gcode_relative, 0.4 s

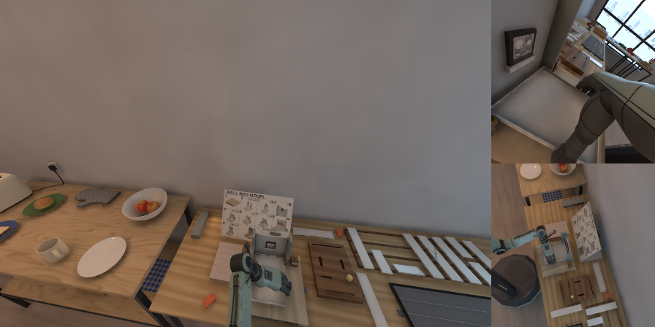R 347 -309 65, 6 -5 -100, -60 -80 0, 115, tips 20 -27 140, 27 137 142, 5 138 143, -16 136 140. Base. Head -30 33. Camera 107 -44 957, 73 -41 -55, -50 -87 0

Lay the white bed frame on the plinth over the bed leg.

G91 G1 X0.6 Y0.4 Z-3.4 A-0.2 B0.2 C0.0 S115.2
